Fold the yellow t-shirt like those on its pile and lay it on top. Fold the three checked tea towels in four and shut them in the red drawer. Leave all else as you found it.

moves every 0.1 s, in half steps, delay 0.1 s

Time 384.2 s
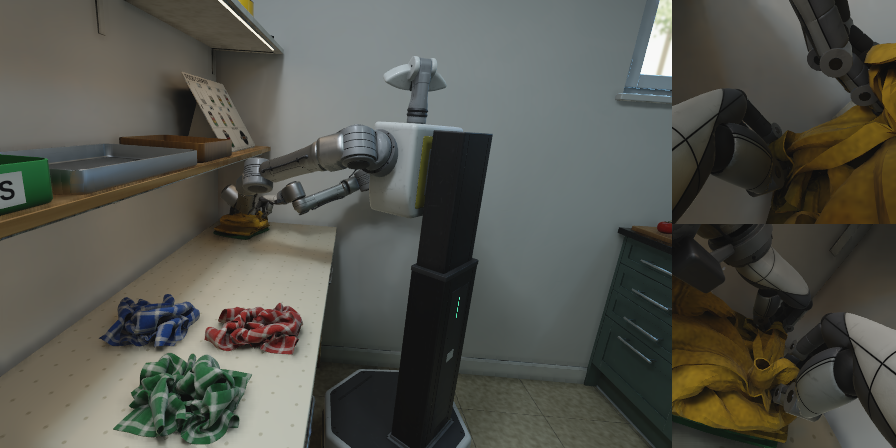C515 R418613667468593521423462551002t518548632i525566637m506566635r488558631e538559669 L386614678476586544496545411000t518453633i527440637m505456630r488449631e436548562

Rt504531483 Lt504466481
Rt504531483 L505498498t504466481
Rt504531483 Lt503473486i493523490m501499500r500496500
Rt504531483 Lt499494496i497505497m501485504r500487501
Rt504531483 Lt497517501i498487499m501473505r499475502
Rt504531483 Lt496524502i498483499r500479500
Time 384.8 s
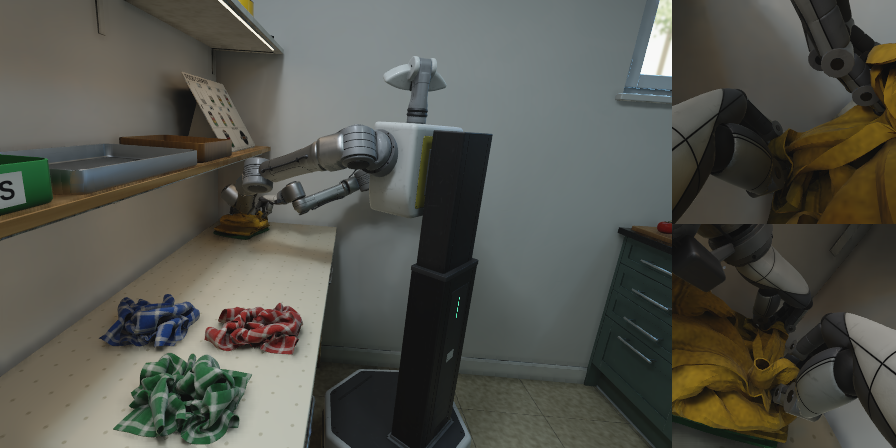C515 R418613667468593521422462551002t518548632i525566637m506566635r488558631e538559669 L386614678476586544495545411000t518453632i527439637m505449632r488441632e436548562

Rt504531483 Lt496526502i498481498m501485501
Rt504531483 Lt496522501i499492499m501491500
Rt504531483 Lt497520500i499499499
Rt504531483 Lt497519501i500502500
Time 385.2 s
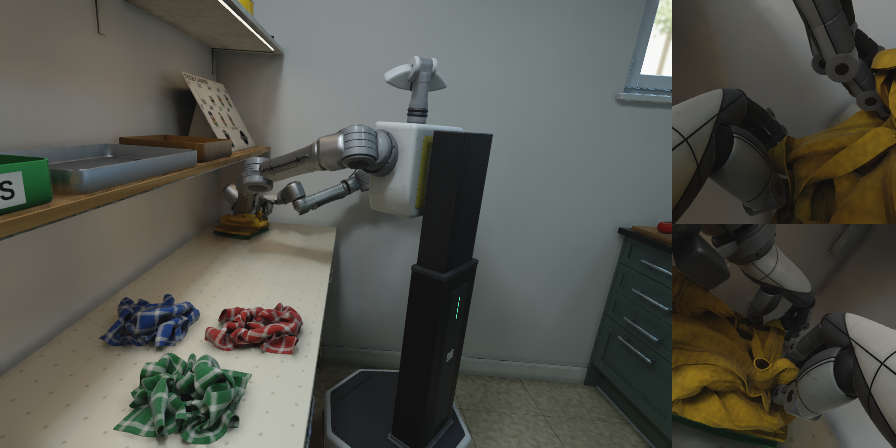C515 R418613667468593520423462551002t518548632i525566637m506566635r488558631e538559669 L387613679475586545495545411030t515470632i525422635m507426635r488423632e436548562

Rt504531483 Lt497518501
Rt504531483 Lt497517502
Rt504531483 Lt497517502
Rt504531483
Rt504531483 Lt497517502
Rt504531483 Lt497516502
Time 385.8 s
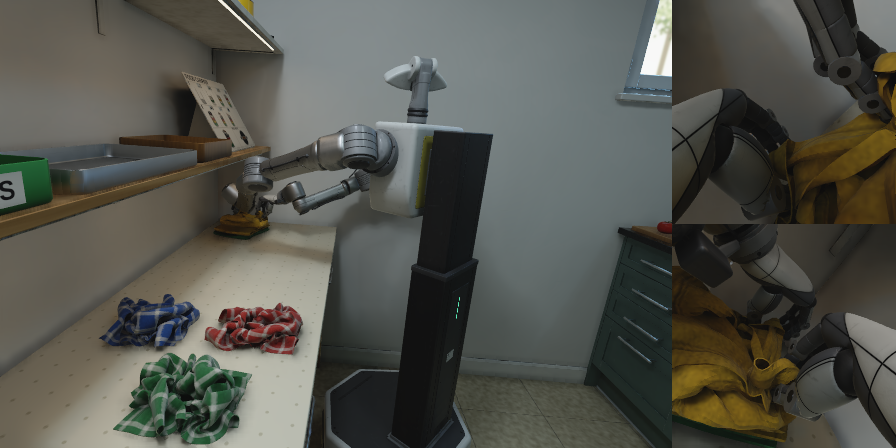C515 R418613667468593520423462551002t518548632i525566637m506566635r488558631e538559669 L387613679475586545495545411035t515474633i525423635m507424635r488423632e436547562

Rt504531483 Lt497516503
Rt504531483 Lt497515502
Rt504531483 Lt497515502
Rt504531483
Rt504531483
Rt504531483
Rt504531483 Lt497516501
Rt504531483
Rt504531483 Lt497518501i500499500m500498500r500498500
Rt504531483 L503508492501500502500t496522501i500496500m500496500r500495500
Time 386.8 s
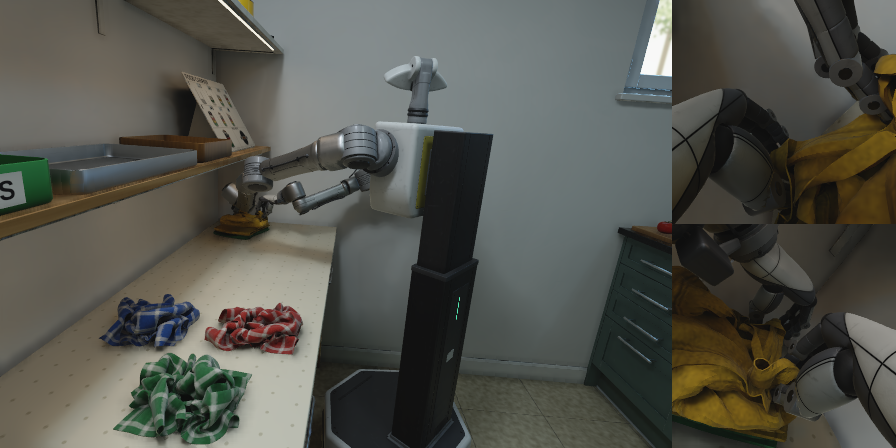C515 R418613667468593521423462551002t518548632i525566637m506566635r488558631e538559669 L387612679475586544495545411034t515474634i525423635m507423635r488423632e435547562

Rt504531483 L503502492502500505500t496523500r500496500
Rt504531483 L501488488506502508500t496522500
Rt504531483 L500474485509502509500t497519499
Rt504531483 L497464479509502509500t498511499
